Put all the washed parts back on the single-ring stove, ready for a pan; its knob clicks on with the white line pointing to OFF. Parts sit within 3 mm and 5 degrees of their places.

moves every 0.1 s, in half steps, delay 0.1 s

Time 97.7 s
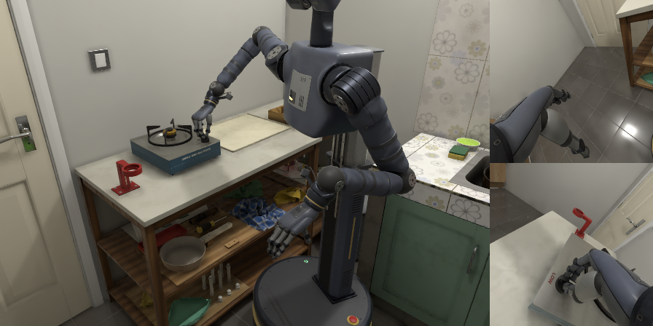C526 R450651638502599485430490429007t515534624i524556625m507556625r490543556l478541551e517553687 L527663458500600500593500536096t515512623i521394624m504394625r487393622l472396602e616636504

R500526498
R500516498
R500506498
R500500498
R500494498
hold
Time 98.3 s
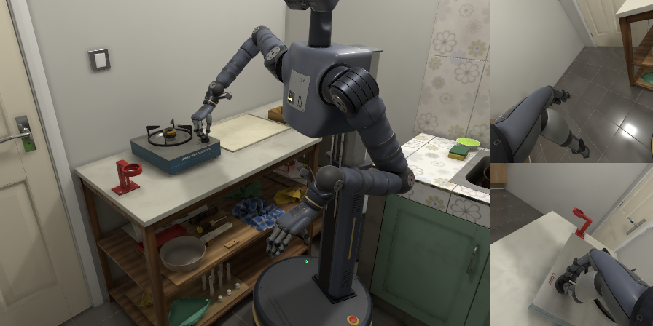C526 R450651638503599484430491429007t515534624i524556625m507556625r490543556l478541551e518552687 L527663459500600500593500536096t515512623i521394624m504394625r487393622l472396602e616637504

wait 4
R502498498t501509498i499496499m499495498
R502500498t500501500i500500501m500499500
Rt500499500i500502500m500502500
Rt500498499i500503499m500503499
R500502500t500497499i500504499m500504499
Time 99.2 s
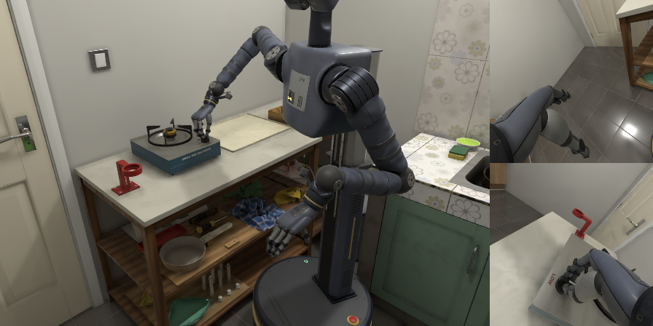C526 R450650638502599484430490429011t515532625i524558626m507557626r490543556l478541551e518552687 L527663459500600500593500536096t515512623i521394624m504394625r487393622l472396602e616637504

R500498500t500492500i500508500m500510500r500499502l500499501
R500480500t500485500i500516500m500517500r500497503l500499504e512492501
R502458500t500486500i500516500m500517500r500498506l500499503e522478499
R504434498i500511500r500499504l501499505e528460496
R508418495t500497500m500504500e535448492
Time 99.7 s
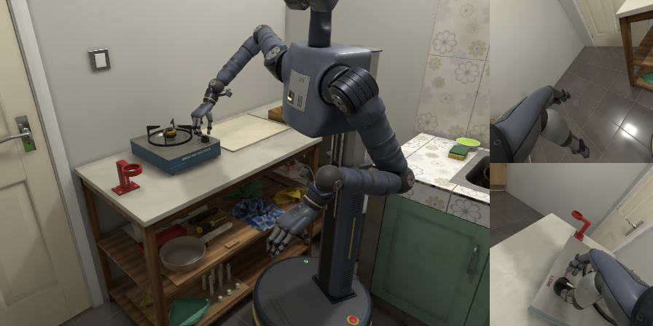C526 R451644638502599484430490429044t515517624i524576625m507576625r490540561l478540555e522547686 L527663459500600500593500536096t515512623i521394624m504394625r487393622l472396602e616637504

R519414487r500500502l501499504e541444489
R527418482r500500502l500500502e547446487
R529430480r500500502l500500502
R527444482r500500502
R519462487r500500502
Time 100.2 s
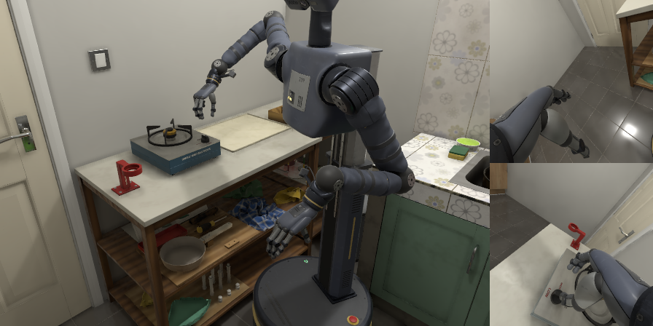C526 R456624634502599484430490429048t515515624i524578625m507578625r490540564l479539559e531535683 L527663459500600500593500536096t515512623i521394624m504394625r487393622l472396602e616637504

R512476493
hold
R500498500
hold
hold
